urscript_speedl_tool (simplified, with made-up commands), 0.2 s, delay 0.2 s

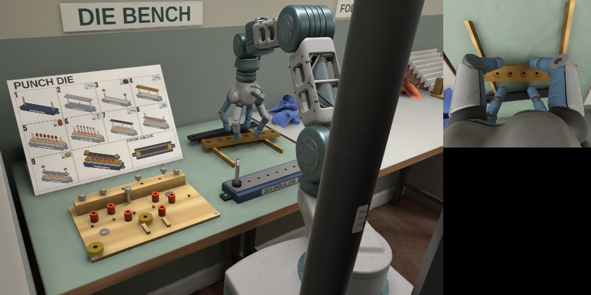R 84 462 1063, 0 100 0, -93 0 36, 75, tips 0 -47 157, 46 0 158, 0 47 158, -47 0 158. Base. Camera 514, 2 44 90, 100 -4 0

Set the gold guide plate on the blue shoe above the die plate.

speedl(in_tool([0.000, 0.000, 0.024, 0.00, 0.00, 0.00]), a=5)
rq_move(136)
set_thumb([0.000, 0.000, 0.000])
set_index([0.000, 0.000, 0.000])
set_middle([0.000, 0.000, 0.000])
set_ring([0.000, 0.000, 0.000])
set_base([0.000, 0.000, 0.00])
